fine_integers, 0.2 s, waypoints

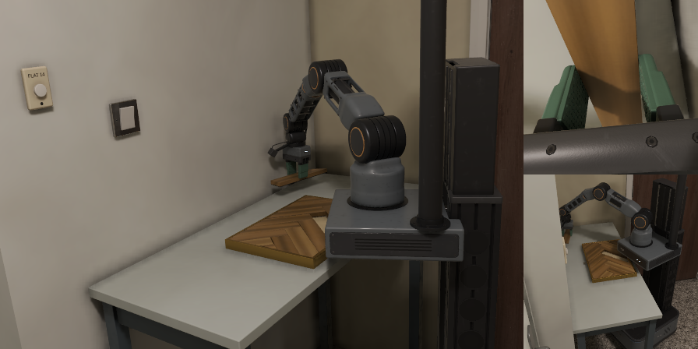R 349 -493 71, 1 0 -100, 79 -62 1, 48. Base. Camera 44 1382 602, 22 -94 -27, -98 -21 -7
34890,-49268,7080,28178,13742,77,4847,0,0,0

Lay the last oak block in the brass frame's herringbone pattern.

34863,-46000,7270,29338,11261,6,3836,25,0,-4
